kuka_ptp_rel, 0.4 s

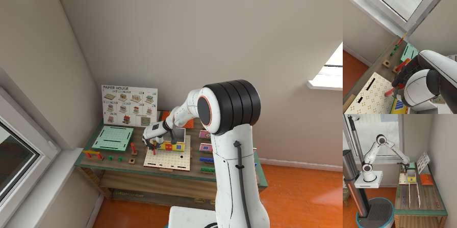R joints -21 30 112 52 48 -134, 500 324 862, 1 4 -100, -1 100 4, 4, tips 22 52 176, 34 73 178, 9 82 178, -14 61 79, -31 59 72. Torso joints 545. Base. Camera 23 166 1615, 71 8 -70, 11 -99 0

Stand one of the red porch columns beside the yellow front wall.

GRIP(13.6)
SET_thumb({thumb_x -0.1, thumb_y -7.5, thumb_z 0.2})
SET_index({index_x 0.2, index_y 9.6, index_z 0.5})
SET_middle({middle_x -0.1, middle_y 6.5, middle_z 0.0})
SET_ring({ring_x 0.4, ring_y -0.4, ring_z 0.9})
SET_little({little_x 0.1, little_y -0.7, little_z 1.0})
